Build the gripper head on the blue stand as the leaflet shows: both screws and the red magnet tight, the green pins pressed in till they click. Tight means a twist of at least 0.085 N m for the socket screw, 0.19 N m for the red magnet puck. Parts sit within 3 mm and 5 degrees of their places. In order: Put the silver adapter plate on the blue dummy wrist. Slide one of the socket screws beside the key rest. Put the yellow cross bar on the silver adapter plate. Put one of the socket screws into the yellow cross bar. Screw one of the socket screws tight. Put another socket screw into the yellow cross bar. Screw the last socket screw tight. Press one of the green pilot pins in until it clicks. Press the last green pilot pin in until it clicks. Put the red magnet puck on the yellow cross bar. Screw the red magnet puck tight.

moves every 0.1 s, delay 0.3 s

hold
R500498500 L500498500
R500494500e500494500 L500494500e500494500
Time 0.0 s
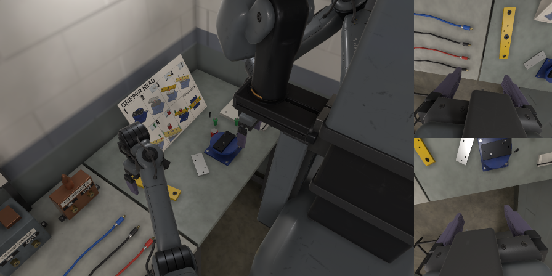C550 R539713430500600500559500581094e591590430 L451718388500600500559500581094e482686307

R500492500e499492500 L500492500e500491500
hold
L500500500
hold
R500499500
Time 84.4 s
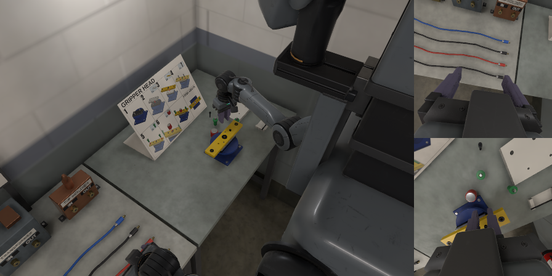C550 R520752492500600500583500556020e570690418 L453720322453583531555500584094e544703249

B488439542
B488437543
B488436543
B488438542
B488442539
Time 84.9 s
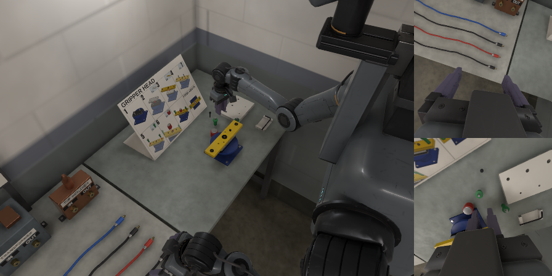C550 R516753505500600500574500567020e575690436 L473720327449583524543500590094e569703265

B489448535
B491455531
B493464526
B494473519
B496483511
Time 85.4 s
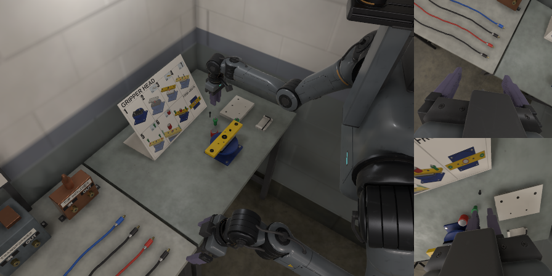C550 R510752521500600500563500578020e579690464 L496720338446583516528500596094e604703295

B498494504
hold
hold
hold
hold
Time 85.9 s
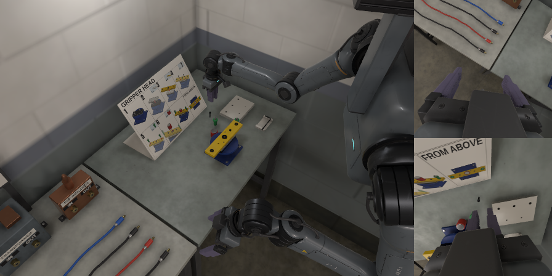C550 R508752524500600500560500580020e579690470 L501720341445583513524500597094e611703301

hold
hold
R498511499
R497523498
R495534497
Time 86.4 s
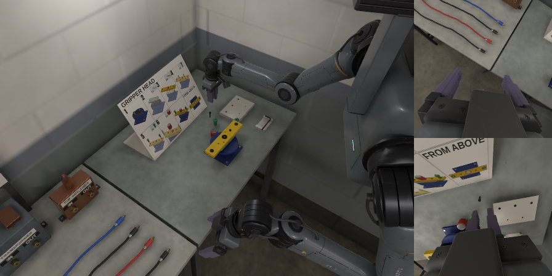C550 R508752524500600500560500580020e579690470 L501720341445583513524500597094e610703302

R493541497
R495535499
R498525500
R500513500
R500504500
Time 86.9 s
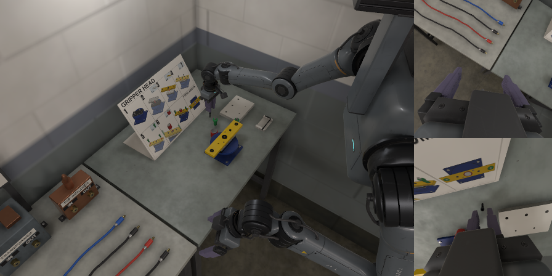C550 R505769522500600500560500580020e576686473 L501720341445583513524500597094e611703302

hold
hold
R500500500500500500479
hold
hold
hold
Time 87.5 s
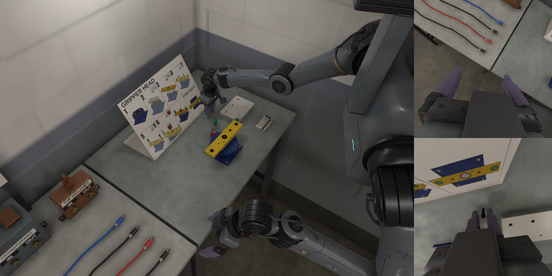C550 R505774523500600500560500580020e573683475 L501720341445583513524500597094e611703302

hold
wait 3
R500497500e500498500 L500498500
R500491500e500491500 L500491500e500491500
R500483500e500484500 L500483500e500483500
R500478500e501481500 L500478500e499480500
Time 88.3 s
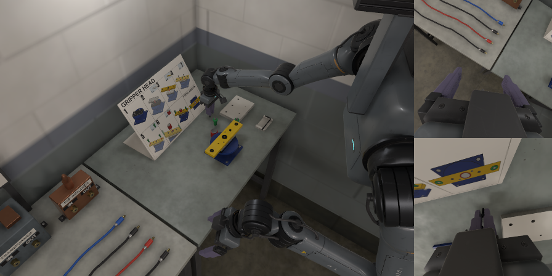C550 R505774522500600500560500580008e573683475 L501720341445583513524500597094e611703302

R500477500e502481500 L500477500e499480499
R500481500e500480500 L500481500e500480500
R500488500e498481501 L500488500e502483501
hold
hold
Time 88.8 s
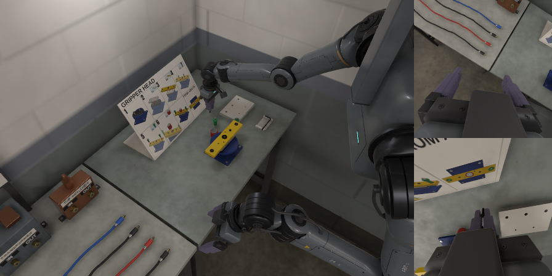C550 R505764523500600500560500580008e574675475 L501710341445583513524500597094e610695301

hold
R500499500
hold
R500497498
R500489492500499500500
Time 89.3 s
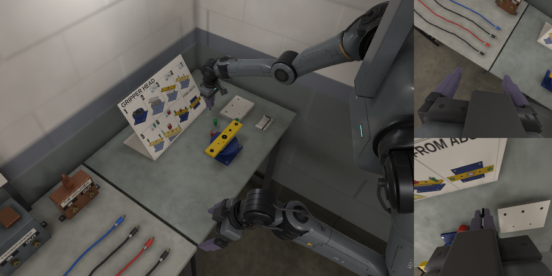C550 R505761523500600500560500580008e573671475 L501707341445583513524500597094e611691302

R502484484500491500500
R505486473500475500500
R506489466500463500500
R505493467499458499500
R504495471499456499500
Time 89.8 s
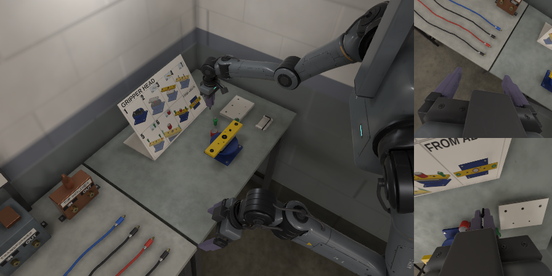C550 R506756517500600500550500587008e580678470 L501707341445583513524500597094e611691302

R504495474500456500500
R504496474499457500500
R504496475499457499500
R502495477500457500500
R503496477500457500500
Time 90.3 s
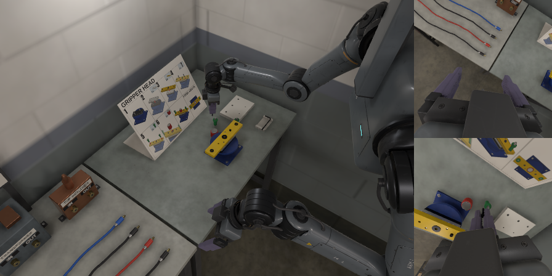C550 R508752501500600501472499596008e585683464 L501707341445583513524500597094e611691302

R504497476499457499500
R503497477499457499500e497501493
R503496477500458500500e500504485
R504496475500458500500e502507478
R504496474500457500500e502507475
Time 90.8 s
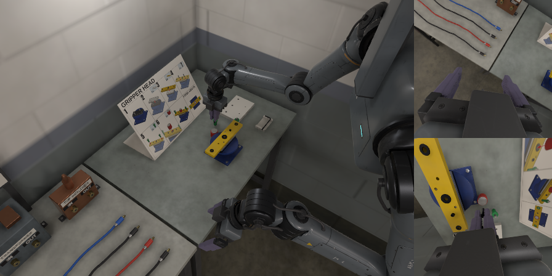C550 R510750489500600500414500551008e586684463 L501707341445583513524500597094e611691302

R503496474500457500500e503507473
R504496472500458499500e504506472
R505496468500458499500e506506471
R505498468500463500500e509506475
R504503474500475500500e510505486 L500500500
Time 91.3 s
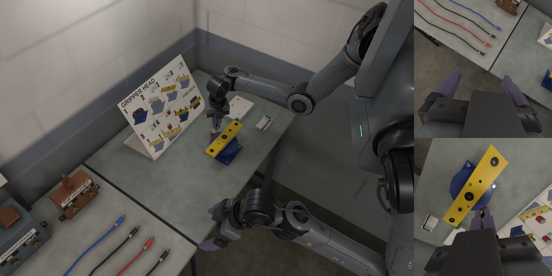C550 R512747473500600500407500463008e587688448 L501707341445583513524500597094e611691301

R502505483500488500500e509503496
R501503493500496500500
hold
hold
R499501500
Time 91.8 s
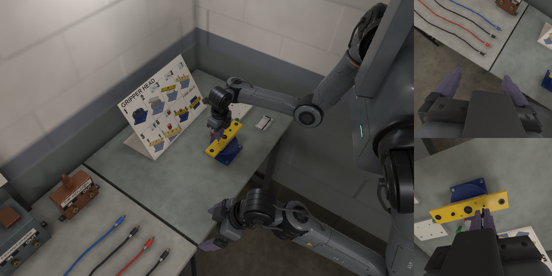C550 R513748460500600500435500424008e591690441 L501707341445583513524500597094e611690302

R499503500
R500504500
R500504500
R500504500
R500503500
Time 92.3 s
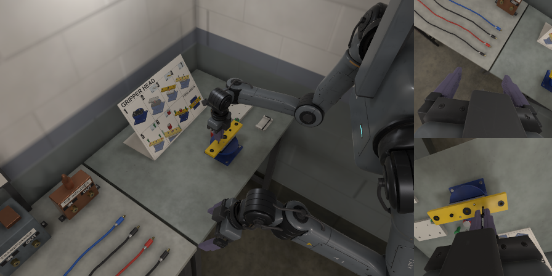C550 R513749460500600500435500424008e591690442 L501707341445583513524500597094e611690302

R500503500
R500503500
R500503500
R500503500
R500504500
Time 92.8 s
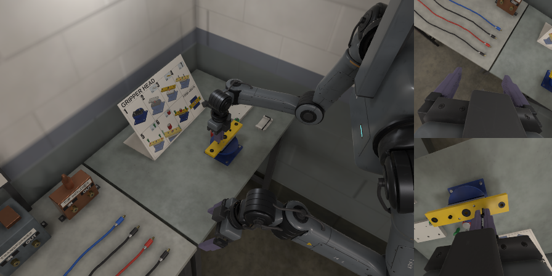C550 R513751460500600500435500424008e592690445 L501707341445583513524500597094e611690302

R500505500
R500505500
R500505500
R500505501
R500505500
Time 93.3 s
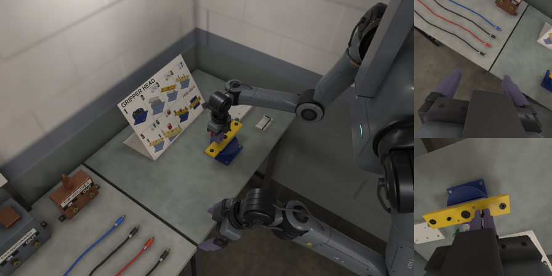C550 R513753460500600500435500424008e593690447 L501707341445583513524500597094e611690302

R500505499
R500506500
R500505500
hold
hold
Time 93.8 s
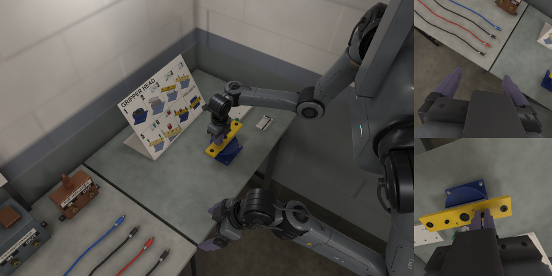C550 R514757460501600501435501424008e593690450 L501707341445583513524500597094e611690302

R499501500500522501500
R499501500500545501500
R499501500499553500500
R499501500499554500500
R499501500500554501500
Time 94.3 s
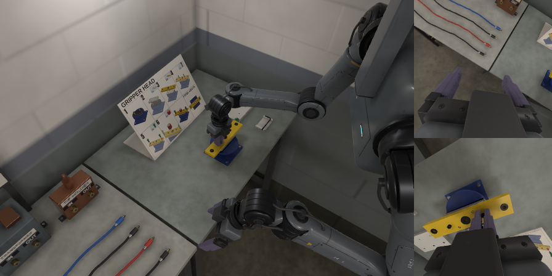C550 R514757460500600501414500449008e596691448 L501707341445583513524500597094e611690302

R499501500500554501500
R500501500500554500500
R500501500500554500500
R500501500500554500500
R500501500500554500500
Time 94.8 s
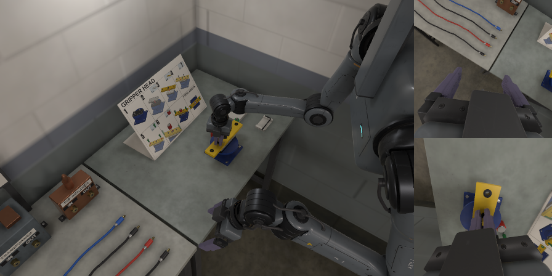C550 R513757460500600500408500538008e599692443 L501707341445583513524500597094e611690302

R500501500500554500500
R500501499500554500500
R500501499500554500500
R500501499500554500500
R500501499500554500500
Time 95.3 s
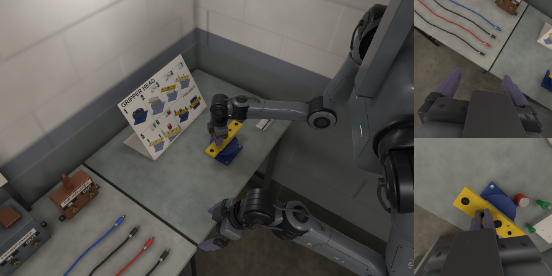C550 R513757460500600500495500600008e601693440 L501707341445583513524500597094e611691302

R500501499500553500500
R500501499500553500500
R500501499500554500500
R500501499500554501500
R500500499500554501500
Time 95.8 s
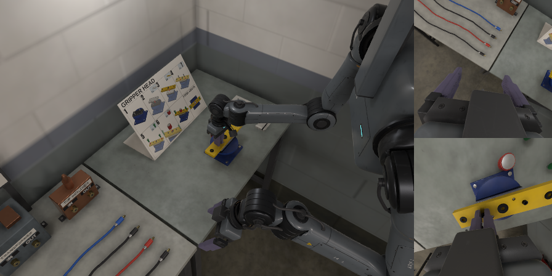C550 R513757460500600500583500556008e599692439 L501707341445583513524500597094e611690302

R499500499499554500500
R499500499499554500500
R499500499500554500500e480493487
R499500499500554500500
R499500499500554501500e488496489
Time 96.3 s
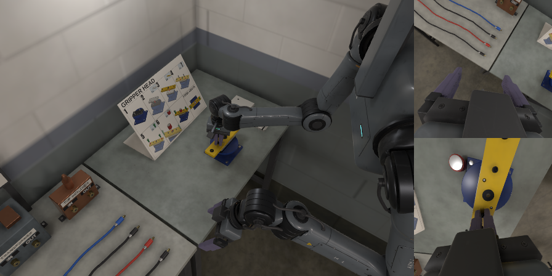C550 R514757460500600500595500467008e594691436 L501707341445583513524500597094e611691302

R499500499500553501500e498500496
R499500499500554500500e501500499
R499500499500550500500e501500499
R499500499500530501500
hold
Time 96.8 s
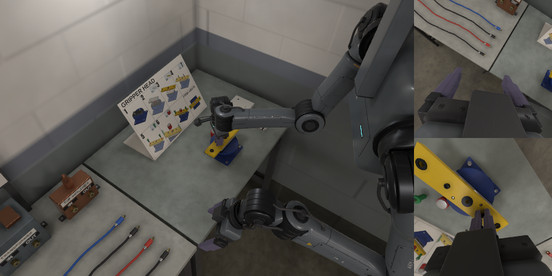C550 R514757460500600500510500401008e587689432 L501707341445583513524500597094e611690302

R499500499500502500500
hold
hold
R499500499500499500514
R499500499500499500512
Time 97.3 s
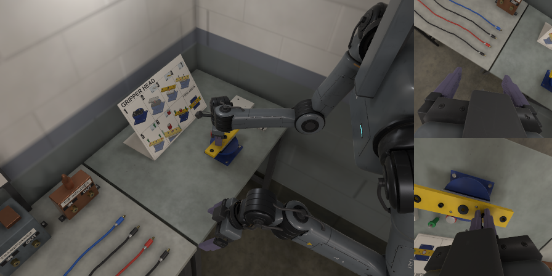C550 R514757460500600500482500402008e587689432 L501707341445583513524500597094e611691302

hold
hold
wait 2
R500500501500496500500
R500500501500477500500
R500500500500456500500
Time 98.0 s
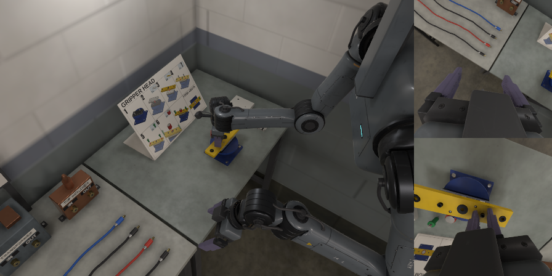C550 R513757460500600500483500401020e587689431 L501707341445583513524500597094e611691302

R501500500499448500500
R501500500499447500500
R500500500500447501500
R500500499500447501500
R500500500499447500500
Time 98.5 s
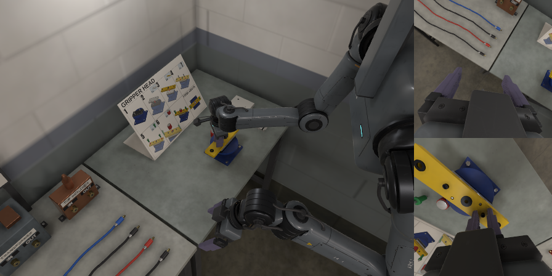C550 R513757460501600500538500407020e591690435 L501707341445583513524500597094e611691302

R500500501499447500500
R500500500500447500500
R501500500500447500500
R500500500499447500500
R500500500499447500500
